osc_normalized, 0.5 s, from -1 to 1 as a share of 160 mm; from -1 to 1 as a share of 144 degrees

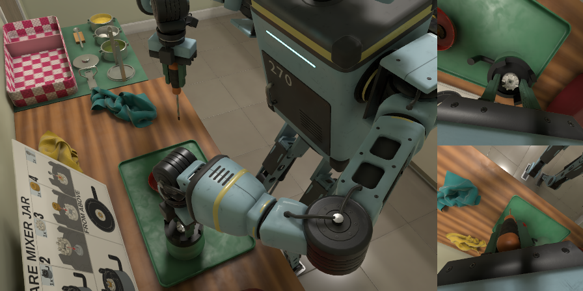R 340 -201 266, 0 0 -100, -64 77 0, 29. L 484 106 94, -1 0 -100, -12 99 0, 41. Base. Camera 638 496 821, -36 -57 -73, -86 52 2

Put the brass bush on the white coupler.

[0.000, 0.000, 0.000, 0.000, 0.000, 0.000, 1.00, -0.026, -0.121, 0.215, 0.000, 0.000, 0.054, 0.25, 0.000, 0.000, 0.000]
